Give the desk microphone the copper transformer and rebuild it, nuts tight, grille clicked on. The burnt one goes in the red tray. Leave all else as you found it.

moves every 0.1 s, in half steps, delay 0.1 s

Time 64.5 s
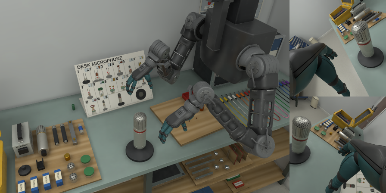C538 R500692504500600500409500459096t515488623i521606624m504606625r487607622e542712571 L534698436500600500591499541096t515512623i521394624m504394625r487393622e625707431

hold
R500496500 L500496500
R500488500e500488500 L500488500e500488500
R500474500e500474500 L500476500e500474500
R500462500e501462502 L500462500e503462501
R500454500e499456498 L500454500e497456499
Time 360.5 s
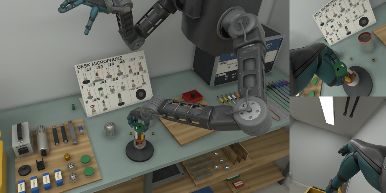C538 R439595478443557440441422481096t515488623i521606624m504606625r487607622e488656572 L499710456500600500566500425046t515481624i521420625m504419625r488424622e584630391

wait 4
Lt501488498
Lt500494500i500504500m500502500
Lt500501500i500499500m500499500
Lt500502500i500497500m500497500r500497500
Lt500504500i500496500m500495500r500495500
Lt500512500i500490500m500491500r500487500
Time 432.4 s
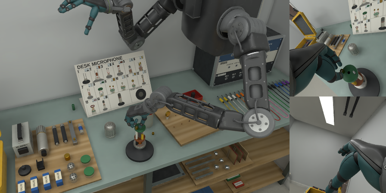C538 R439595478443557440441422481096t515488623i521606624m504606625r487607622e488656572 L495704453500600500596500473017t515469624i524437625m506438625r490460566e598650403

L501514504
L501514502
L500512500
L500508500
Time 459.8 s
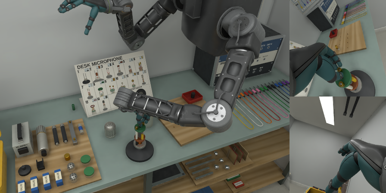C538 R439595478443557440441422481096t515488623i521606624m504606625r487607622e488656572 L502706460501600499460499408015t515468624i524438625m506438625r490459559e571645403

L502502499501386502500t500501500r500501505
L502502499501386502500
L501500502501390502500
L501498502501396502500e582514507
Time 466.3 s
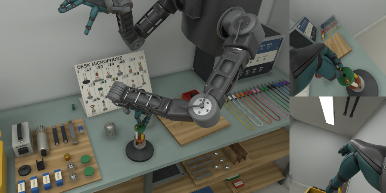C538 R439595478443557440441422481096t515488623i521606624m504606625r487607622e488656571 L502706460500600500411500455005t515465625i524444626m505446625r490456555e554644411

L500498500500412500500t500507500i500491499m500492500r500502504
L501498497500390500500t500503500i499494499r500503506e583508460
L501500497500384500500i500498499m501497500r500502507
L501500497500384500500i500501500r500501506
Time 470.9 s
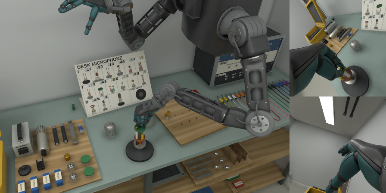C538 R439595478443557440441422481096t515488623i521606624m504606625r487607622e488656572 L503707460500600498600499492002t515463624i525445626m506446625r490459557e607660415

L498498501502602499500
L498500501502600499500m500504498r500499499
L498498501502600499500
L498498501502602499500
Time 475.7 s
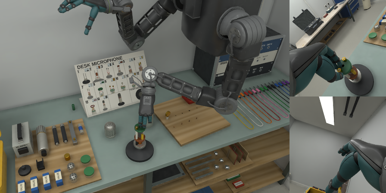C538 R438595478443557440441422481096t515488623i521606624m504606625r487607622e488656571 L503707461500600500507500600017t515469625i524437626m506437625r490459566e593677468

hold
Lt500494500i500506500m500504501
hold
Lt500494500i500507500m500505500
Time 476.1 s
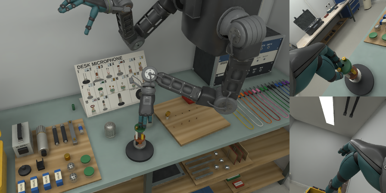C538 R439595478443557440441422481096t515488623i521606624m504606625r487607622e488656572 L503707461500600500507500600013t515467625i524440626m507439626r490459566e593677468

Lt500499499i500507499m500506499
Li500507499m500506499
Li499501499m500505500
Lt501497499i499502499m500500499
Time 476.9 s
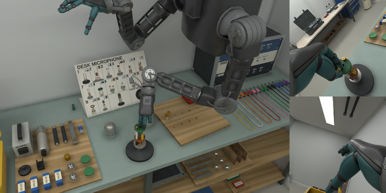C538 R439595478443557440441422481096t515488623i521606624m504606625r487607622e488656572 L503707461500600500507500600004t515464624i525445626m506445625r490459564e593677468

L501500497500554500500r500500497
L500500496500590500500t501491497
L500500496500608500500r500500497
L499500498500610500500t501489497i498507498e559472368
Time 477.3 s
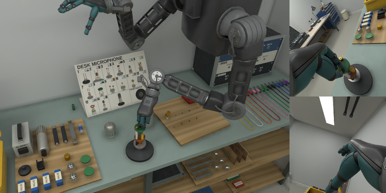C538 R439595478443557440441422481096t515488623i521606624m504606625r487607622e488656571 L503707460500600500548500588003t515465624i524445626m506447625r490459561e599677459

L499500498500612500500t500488496i498507497m499502498r500499497
L499500498500612500500t500488496i498508497m499503498
L500500500501610502500r500499498
L499500498501610502500m500502499r500499498e494422363
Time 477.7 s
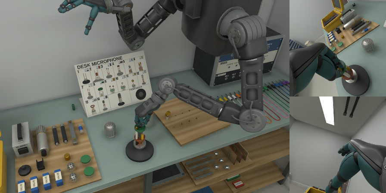C538 R439595478443557440441422481096t515488623i521606624m504606625r487607622e488656572 L503707460500600499598500521002t515463624i524445626m506447624r490458557e609666426

L499500498502610499500
L499500498502610499500
L499500498502606499500
L499500498502602499500
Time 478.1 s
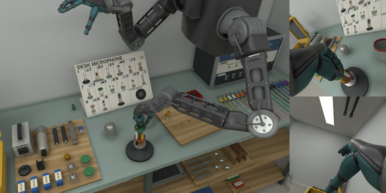C538 R438595478443557440441421481096t515488623i521606624m504606625r487607622e488656571 L503707460500600499590500456002t515463624i524445626m506447624r490458556e604654408

L497500499502600499500
L497500499502600499500e430488491
L498500501500604500500
L498500501500608500500
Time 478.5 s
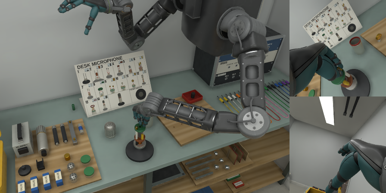C538 R439595478443557440441421481096t515488623i521606624m504606625r487607622e488656571 L502707459500600500541500409002t515463624i524445626m506447624r490458556e592646400

L498498501500610500500t500490497i498509497r500499500
L498498501499610498500
L498500501499610498500
L498500501500610500500
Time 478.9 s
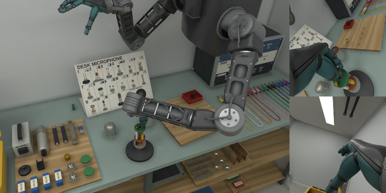C538 R438595478443557440441421481096t515488623i521606624m504606625r487607622e488656571 L502707460500600500457500410002t514463624i524446626m506447624r490457556e569647405

L500500500500610500500
L501500502498604501500e420478531
L500500500497570499500t502491497i498506497
L500498500500530500500t502490497i498507498m500503499
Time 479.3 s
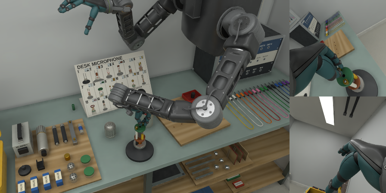C538 R438595478443557440441421481096t515488623i521606624m504606625r487607622e488656572 L502707460500600500410500457002t514463624i524446626m506447624r490457556e554643411

L500500500500506500500t502491497i498507498
Lt501493498i498506498m500502499
hold
L500500500500498500500t500496499i499503499m500501500
L500500500500494500500t500499500i500501500m500501500
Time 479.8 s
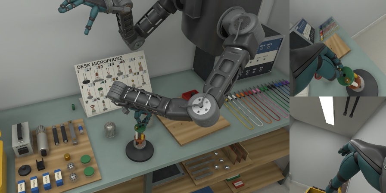C538 R439595478443557440441422481096t515488623i521606624m504606625r487607622e488656572 L502707460500600500409500459003t515464624i524445626m506447624r490457556e553643412

L500498500500492500500t500502500i500498500m500498500
L502498499500492500500t500504500i500497500m500496500
L502498499500472500500t500507500i500488500m500492500r500501502
L499498498500432500500i500490499m500491500r500501505e545504472
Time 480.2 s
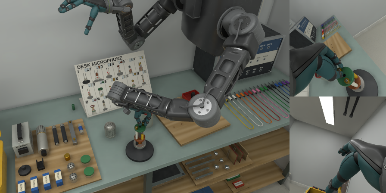C538 R439595478443557440441422481096t515488623i521606624m504606625r487607622e488656572 L502707460500600500411500455007t515466624i524443626m506445625r490457556e554643411

L499498498500400500500t500502500i499495499m500494500r500501505
L501500497500386500500i499501499r500501505
L502500499500384500500m501500501r500501505
L502500499501384502500t500499500i500502500r500501504
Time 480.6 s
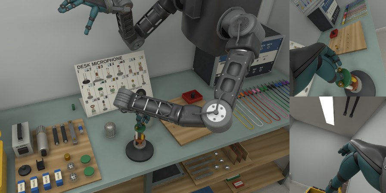C538 R438595478443557440441421481096t515488623i521606624m504606625r487607622e488656571 L502706460500600500451500413020t515470624i524435626m506437625r490458561e566645405

L502500499501386502500r500501503
L502500499503388501500
L501500502503390501500
L500500500501396502500e582512507
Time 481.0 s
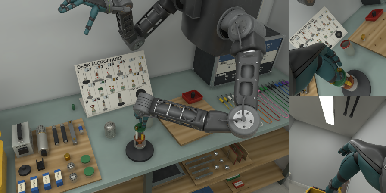C538 R439595478443557440441422481096t515488623i521606624m504606625r487607622e488656572 L503707459501600499528499404018t515469624i524437626m507437626r490459566e586645399

L501500502501400502500
L501500502501402502500e566540537
L501498502501400502500
L501500502499394503500
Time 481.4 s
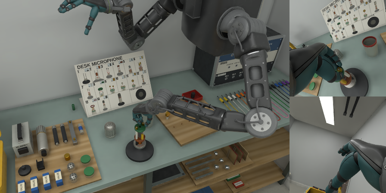C538 R439595478443557440441422481096t515488623i521606624m504606625r487607622e488656572 L503707459501600500584499445017t515469624i524437626m507437626r490460566e600649402

L499500503499388503500
L498498501498384501500
L500498500500382500500
L500498500498382501500
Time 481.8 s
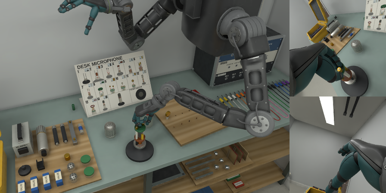C538 R439595478443557440441422481096t515488623i521606624m504606625r487607622e488656571 L503707460500600501599499517017t515469624i524437626m507437626r490460566e608664421

L500500500498382501500
L499500503497384499500e444540639
L499500503499384498500
L500498504499402498500
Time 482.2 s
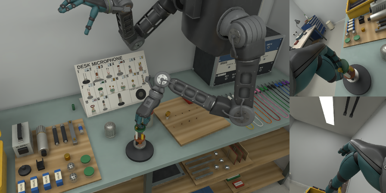C538 R439595478443557440441422481096t515488623i521606624m504606625r487607622e488656571 L503707460500600501556499583017t515469624i524437626m507437626r490460566e602676450

L501500504499432498500
L501502502497464499500
hold
hold
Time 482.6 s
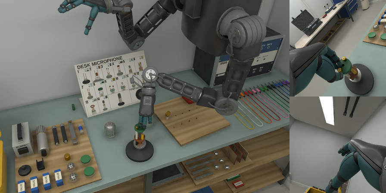C538 R439595478443557440441422481096t515488623i521606624m504606625r487607622e488656571 L503707460500600500507500600017t515469624i524437626m507437626r490460566e593677467

hold
Lt500499500i500502500m500502500
L500500500t500495500i500506500m500506500
hold
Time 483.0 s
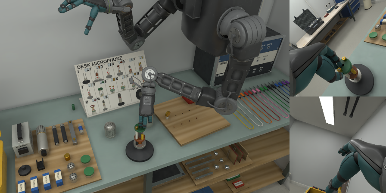C538 R439595478443557440441422481096t515488623i521606624m504606625r487607622e488656571 L503707461500600500507500600014t515468624i524439626m507439626r490460566e593677467

Lt500495500i500506500m500506500
Lt500499500i500506500m500506500
Li500506500m500506500
Lt501496499i499502499m500501499
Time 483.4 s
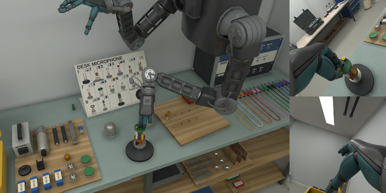C538 R439595478443557440441422481096t515488623i521606624m504606625r487607622e488656571 L503707461500600500507500600006t515466625i524444626m507445626r490460566e593677467

Lt501490497i499503498m499502498r500500499
Lt502486495i498504497m499503497r500500497
L500500500500526500500i499506498e518500468
L500500496500568500500t501488496i498507497m500504498r500500497
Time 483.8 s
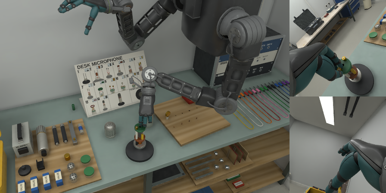C538 R439595478443557440441422481096t515488623i521606624m504606625r487607622e488656571 L503707461500600500508500600003t515463624i524444626m506446625r490460564e593677467

L502500493500598500500t501489497i498508497r500500497
L500500496500608500500m500503499e564478377
L499500498500612500500m500501499r500500497
L499500498500612500500
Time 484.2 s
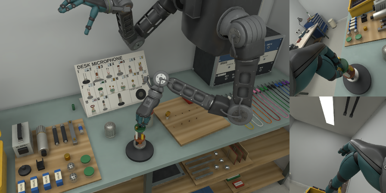C538 R439595478443557440441422481096t515488623i521606624m504606625r487607622e488656572 L503707460501600500567500574003t515464624i523444626m506448624r490460561e603675449

L499500498500612500500r500499497e526438361
L499500498501610502500
L499500498501612502500
L500500500502612499500r500499498
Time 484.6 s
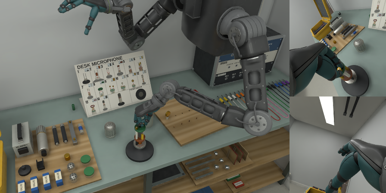C538 R439595478443557440441421481096t515488623i521606624m504606625r487607622e488656572 L503707460500600499600500506003t515463624i523444626m506447624r490459557e608664422

L499500498502608499500
L499500498502604499500
L500500500502602499500
L498500501502600499500
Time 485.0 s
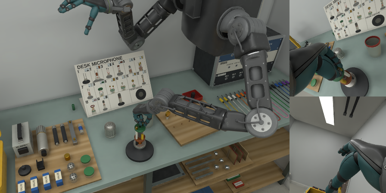C538 R438595478443557440441421481096t515488623i521606624m504606625r487607622e488656572 L503707459500600499572499430003t514463624i523443626m506446625r490458556e597646400

L498500501502602499500
L498500501502606499500
L498500501502608499500
L500498500500610500500
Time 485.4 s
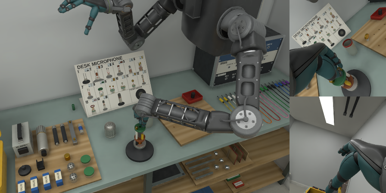C538 R438595478443557440441421481096t515488623i521606624m504606625r487607622e488656572 L502707459500600500517500401003t514463624i523443626m506446625r490458556e586645400

L500498500500610500500
L500500500500610500500
L500500500500610500500
L501500502498610501500
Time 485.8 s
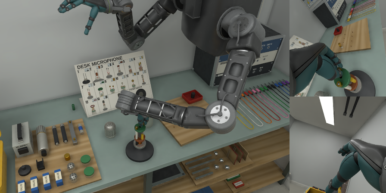C538 R438595478443557440441421481096t515488623i521606624m504606625r487607622e488656572 L502707460500600501443501418003t514463624i523444626m506446625r490458556e567645405

L500500500497596499500
L502498499499558498500
hold
hold
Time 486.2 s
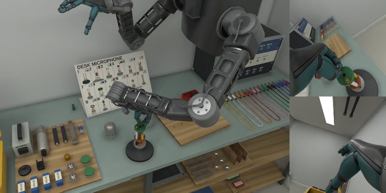C538 R438595478443557440441421481096t515488623i521606624m504606625r487607622e488656572 L502707460501600501409501459003t514463624i523444626m506446625r490458556e553644412

hold
L502500499498496501500t501493498i499505498m500502500r500499500
L502498499498492501500t500498500i500501500m500501500r500499500
L502498499500490500500t500502500i500498500m500498500r500501500
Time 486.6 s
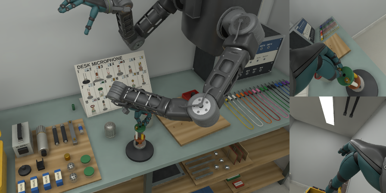C538 R438595478443557440441422481096t515488623i521606624m504606625r487607622e488656572 L502707460500600500409500458004t514464624i523444626m506446625r490457556e553644412

L499498498500482500500t500503500i500496500m500496500r500501500
L499498498500448500500t501505500i500493500m500493500r500501501
L499498498501412502500t501505500m500492500r500501505
L502500499500390500500t501503500i500497500m500495500r500502507
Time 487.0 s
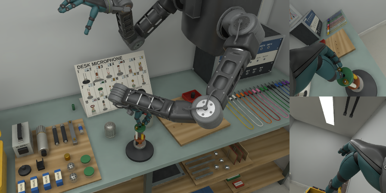C538 R438595478443557440441421481096t515488623i521606624m504606625r487607622e488656572 L502706460500600500422500437013t514468625i524439626m506441625r490458556e556644410

L502500499500384500500r500501507
L500500500501384502500t500499500r500500505e601500461
L502500499501384502500r500500503
L502500499503386501500r500500502
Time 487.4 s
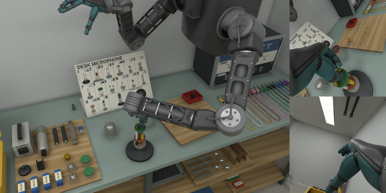C538 R439595478443557440441422481096t515488623i521606624m504606625r487607622e488656572 L502707460500600499491499400018t515470625i524437626m506437625r490459564e575646403

L503500501503388501500
L501498502501392502500e588508500
L501498502501396502500e581526520
L501500502501398502500
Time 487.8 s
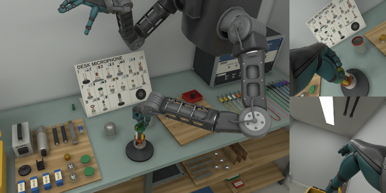C538 R439595478443557440441422481096t515488623i521606624m504606625r487607622e488656572 L503707459501600500569499428017t515469625i524437626m506437625r490460566e597648401

L501500502501398502500
L498498501499396503500e553564576
L499498503499390503500
L499498503499386503500
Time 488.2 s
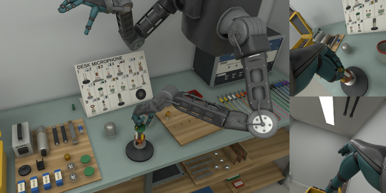C538 R439595478443557440441422481096t515488623i521606624m504606625r487607622e488656571 L503707459501600500598499481017t515469625i524437626m506437625r490460566e605655409

L500498500498382501500
L499498498498382501500
L500500500498382501500e466556646
L501500502498382501500e444540627
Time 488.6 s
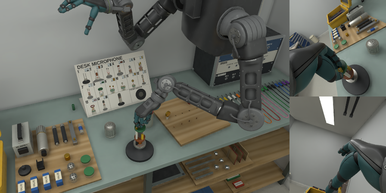C538 R439595478443557440441422481096t515488623i521606624m504606625r487607622e488656571 L503707460500600501582499558017t515469625i524437626m506437625r490460566e608671436

L500500504497382499500
L500498504497396499500e429516605
L500500504499424498500
L500502500499456498500e470500556
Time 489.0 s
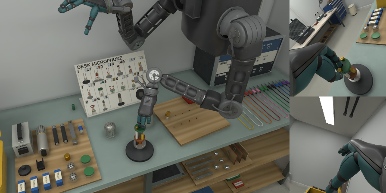C538 R438595478443557440441422481096t515488623i521606624m504606625r487607622e488656571 L503707461500600500520500598017t515469625i524437626m506437625r490460566e597677460

L500502500499480498500
hold
hold
hold
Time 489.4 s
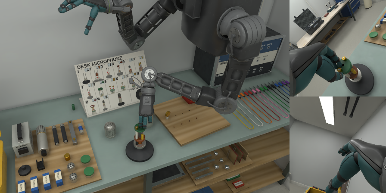C538 R439595478443557440441422481096t515488623i521606624m504606625r487607622e488656572 L503707460501600500506500600017t515469625i524437626m506437625r490460566e592677468

hold
Lt500494500i500506500m500504500
hold
Lt500494500i500506500m500505500
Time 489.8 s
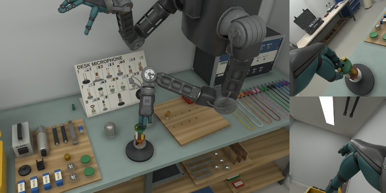C538 R439595478443557440441422481096t515488623i521606624m504606625r487607622e488656572 L503707461501600500507500600010t515466625i524441626m506440625r490460566e592677468

Lt500499499i500506499m500505500
Li500506499m500505500
Li500501499m500505500
Lm500505500
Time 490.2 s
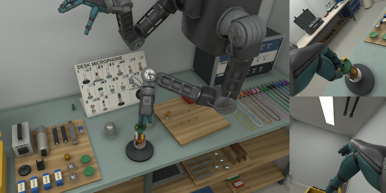C538 R439595478443557440441422481096t515488623i521606624m504606625r487607622e488656572 L503707460501600500507500600006t514466624i524445626m506445625r490460566e592677468

Lt501497499i499502499m500500499
Lt501493498i499505499m500501498r500500499
Lt501492498i499506499r500500497
L500500500500516500500t501492498m500503499
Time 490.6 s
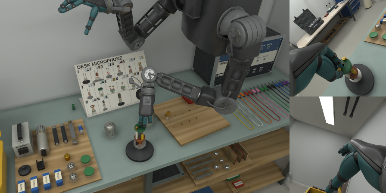C538 R439595478443557440441422481096t515488623i521606624m504606625r487607622e488656572 L503707461501600500507500600005t515465624i524445625m506446625r490460565e592677468

L499500498500556500500r500500497
L501500497498592501500r500500497
L501500497498608501500t501492498e568484382
L500500500500610500500t500491497i499505498r500500497
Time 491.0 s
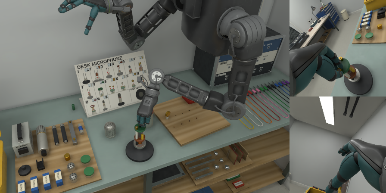C538 R439595478443557440441422481096t515488623i521606624m504606625r487607622e488656572 L503707460501600499556500583004t516465624i524446626m506447625r490460561e602676453

L500500500500610500500t500490497i498506498m499503499e546458362
L500500500501610502500t500489496m499503498r500499497
L500500500500612500500t500490497
L500500500500612500500i499507497r500499498
